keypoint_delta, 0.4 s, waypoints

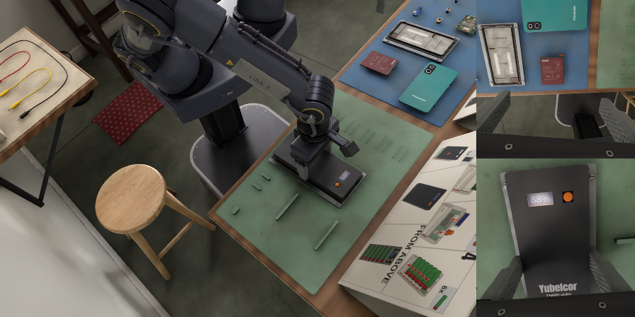R 42 708 406, 0 100 0, -68 0 -73, 79. L 259 508 695, 0 100 0, -77 0 -64, 110. Base. Camera 742, -17 84 52, 98 20 0

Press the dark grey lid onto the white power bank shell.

R500515500493499492509499509 L500500500 B500500500
